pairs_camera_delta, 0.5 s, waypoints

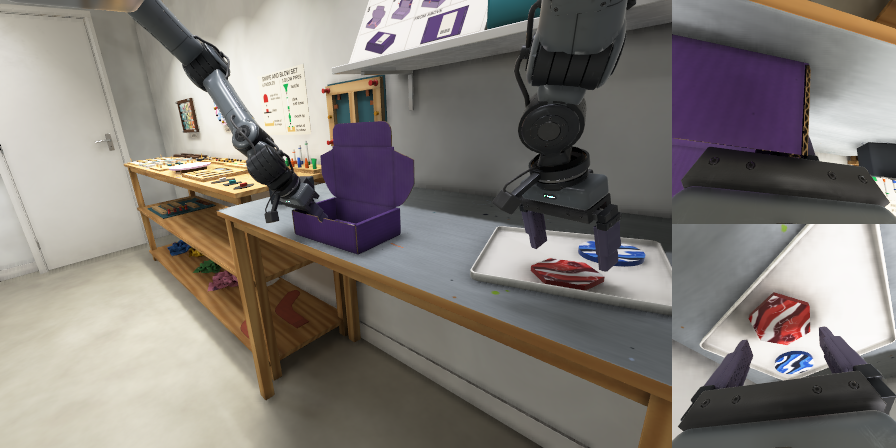R 358 37 529, 40 82 42, -42 -24 87, 94. L -43 -15 901, 53 55 64, -68 -17 71, 14. Base. Camera 1083, -9 -95 -31

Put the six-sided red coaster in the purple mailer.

R: position x=+3 y=+27 z=+9 rotation rx=+0.0 ry=-0.3 rz=-0.2 | L: position x=+1 y=+5 z=+3 rotation rx=+1.0 ry=+0.0 rz=-0.9 grip=-3 | base forward=+0 left=+0 turn_left=+0.0
